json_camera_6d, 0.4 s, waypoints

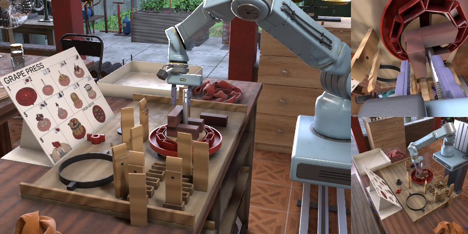R 0 -50 1353, -7 99 15, 95 11 -28, 35. Base. Camera 621, 0 -93 -37
{"arm": {"position": [0.000, -0.050, 1.353], "rotation": [0.290, -0.124, 0.949, 0.954, 0.109, -0.278], "gripper": 0.035}, "base": [0.000, 0.000, 0.000]}

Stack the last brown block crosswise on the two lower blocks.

{"arm": {"position": [0.025, -0.067, 1.364], "rotation": [0.086, -0.189, 0.978, 0.996, 0.025, -0.083], "gripper": 0.042}, "base": [0.000, -0.001, 0.000]}
